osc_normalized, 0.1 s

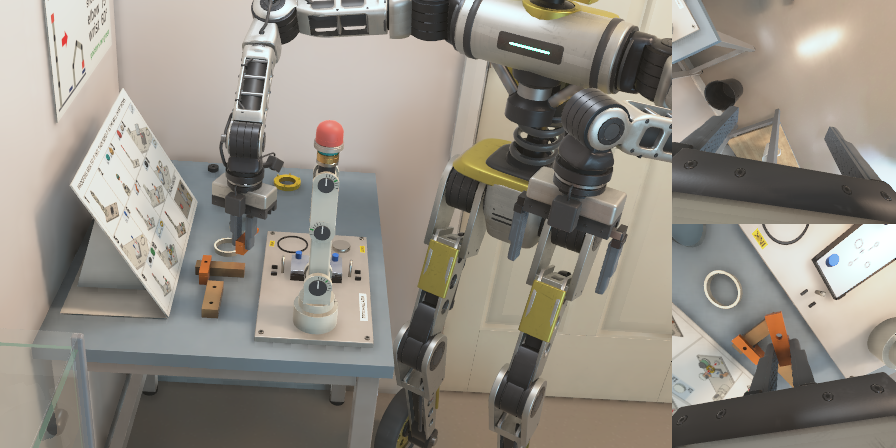R 419 -371 93, 0 0 -100, -18 98 0, 16. L 528 235 353, 0 0 -100, 0 100 0, 110. Base. Camera 1469 452 936, -74 -44 -51, -55 83 8

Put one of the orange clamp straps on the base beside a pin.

[-0.018, 0.010, -0.001, -0.001, 0.000, -0.115, 0.88, 0.000, 0.000, 0.000, 0.000, 0.000, 0.000, -1.00, 0.000, 0.000, 0.000]
